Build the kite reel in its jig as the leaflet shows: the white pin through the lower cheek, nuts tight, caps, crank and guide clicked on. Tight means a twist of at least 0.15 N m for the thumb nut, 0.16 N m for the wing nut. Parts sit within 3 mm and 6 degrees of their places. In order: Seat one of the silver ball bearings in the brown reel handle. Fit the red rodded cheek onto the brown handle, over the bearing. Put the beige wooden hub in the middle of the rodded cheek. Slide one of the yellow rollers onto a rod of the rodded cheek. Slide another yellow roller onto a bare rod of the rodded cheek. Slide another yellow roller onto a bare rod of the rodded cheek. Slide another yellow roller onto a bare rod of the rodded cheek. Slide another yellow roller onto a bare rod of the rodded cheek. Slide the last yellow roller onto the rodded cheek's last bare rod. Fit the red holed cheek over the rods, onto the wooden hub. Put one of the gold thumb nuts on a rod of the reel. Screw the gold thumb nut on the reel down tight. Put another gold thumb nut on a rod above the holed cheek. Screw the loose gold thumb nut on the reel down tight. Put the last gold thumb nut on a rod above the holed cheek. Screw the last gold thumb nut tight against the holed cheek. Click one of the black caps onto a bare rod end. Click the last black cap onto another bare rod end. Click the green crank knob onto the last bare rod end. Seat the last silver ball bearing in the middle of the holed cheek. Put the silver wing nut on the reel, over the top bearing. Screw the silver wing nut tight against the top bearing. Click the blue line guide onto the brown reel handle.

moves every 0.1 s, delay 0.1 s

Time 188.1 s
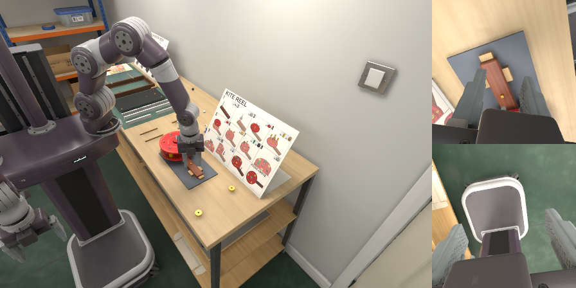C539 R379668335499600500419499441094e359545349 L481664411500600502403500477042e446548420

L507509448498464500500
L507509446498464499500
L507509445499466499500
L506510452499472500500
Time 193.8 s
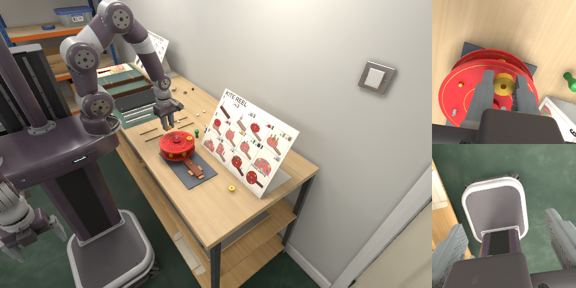C539 R379668335499600501419500441094e359545349 L448661473500600500570500571025e425540454

L504508491
L503508493
L501506497
L500506499
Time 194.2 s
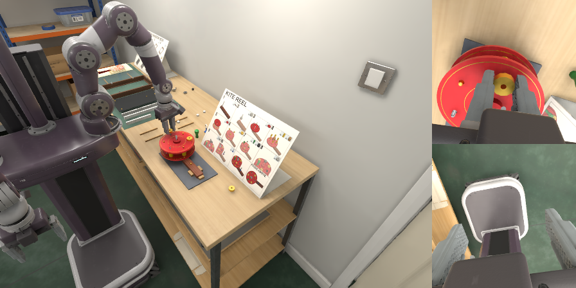C539 R379668335499600501419499441094e359545349 L450664470500600500570500571025e428542454

L499507500
L499505500
hold
hold
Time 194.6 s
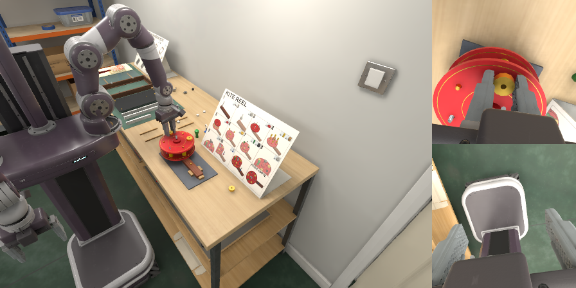C539 R379668335499600500419500441094e359545349 L450666470500600500570500571025e430544456

L499500500500523500500
L499500500500546500500
L499500499501555500500
L499500499501556500500
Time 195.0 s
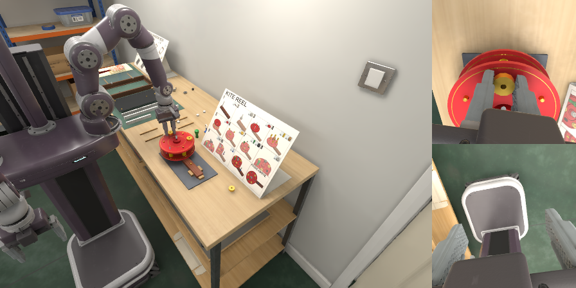C539 R379668335499600501419500441094e359545349 L450666471500600499594500534025e430544456

L499500499500555500500
L499500500500555500500
L499500500500555500500
L499500499501555500500
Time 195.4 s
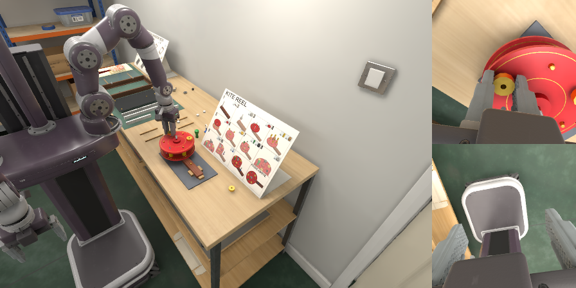C539 R379668335499600500419499441094e359545349 L450666471501600499588499453025e430544456

L499500499501555500500
L499500499501556500500
L499500500501556500500
L499500500501555500500
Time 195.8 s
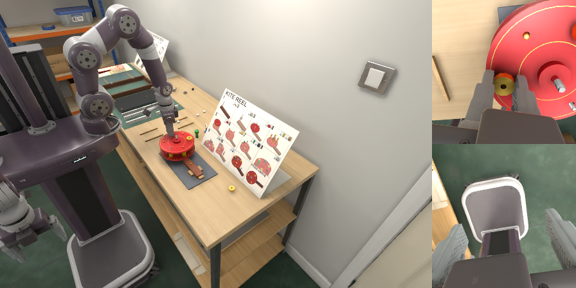C539 R379668335499600500419500441094e359545349 L450667470501600500513500401025e429544456

L499500500501556500500
L499500500501556500500
L499500500501555500500
L499500500501555500500
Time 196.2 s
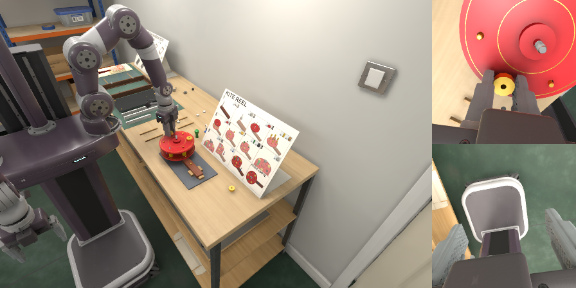C539 R379668335499600500419500441094e359545349 L450667470501600499435500424025e429544456

L499500500501555500500
L499500500501556500500
L499500500501556500500
L499500500501555500500
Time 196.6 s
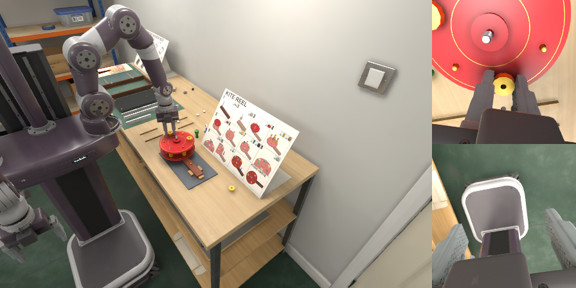C539 R379668335499600500419500441094e359545349 L450667470501600499401500488025e429544456

L499500500501555500500
L499500500501552500500
L499500500501532500500
L499500500500511500500
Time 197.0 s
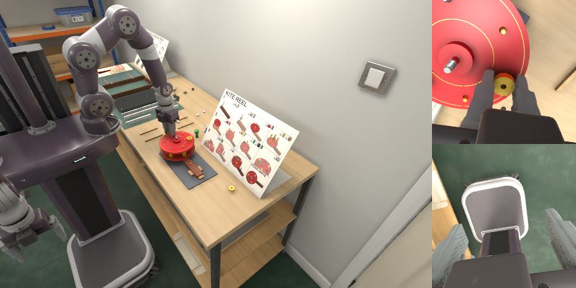C539 R379668335499600501419500441094e359545349 L450667470500600499420501560025e429544455

hold
hold
L499500500501500500515
L499500500501500500510
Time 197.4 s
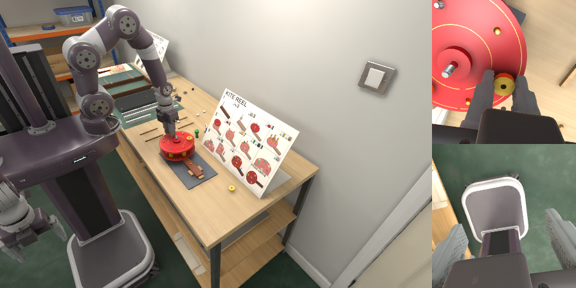C539 R379668335499600500419500441094e359545349 L450667470501600499423501564025e429544456

hold
hold
L499499500500496500500
L499499499500476500500
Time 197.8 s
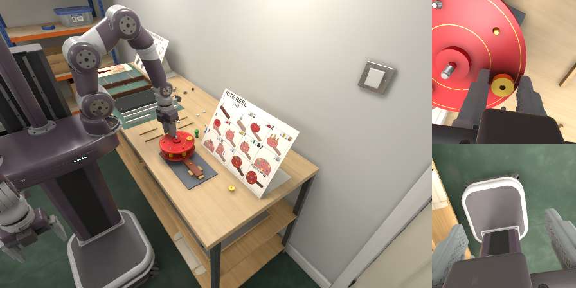C539 R379668335499600500419499441094e359545349 L450667471500600500423500563035e429544455

L499499499500455500500
L499499500500446500500
L500499500499445500500
L500499500499444500500
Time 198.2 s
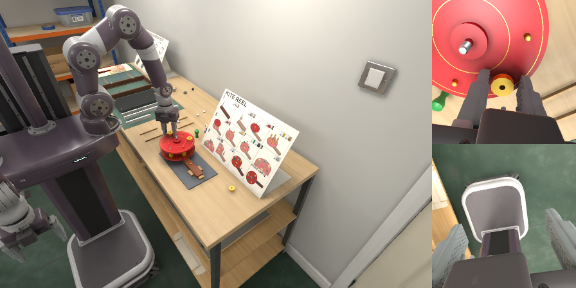C539 R379668335499600501419500441094e359545349 L450667470500600500400500492035e429544456

L499499500500444500500
L498500500500445500500
L499500500500445500500
L499499499500444500500
